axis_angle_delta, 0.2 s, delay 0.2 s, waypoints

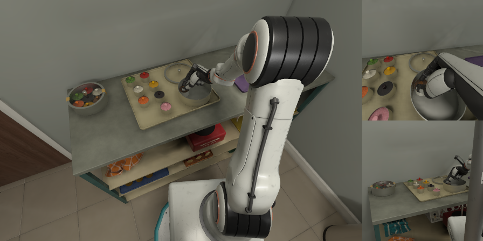R 683 79 66, 7 56 -82, 99 -14 -1, 3, tips 23 49 177, 23 84 178, 10 64 89, -14 61 80, -31 59 73. Camera 13 151 716, 56 -4 -82, -8 -100 0

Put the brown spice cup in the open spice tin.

position: 0.0 0.1 1.7; rotation: 0.58 0.35 0.73 0.4; gripper: 0.4; thumb: 0.0 -0.2 0.0; index: 0.0 -0.1 0.0; middle: 0.0 -0.1 0.2; ring: 0.0 -0.1 0.1; little: 0.1 -0.1 0.2
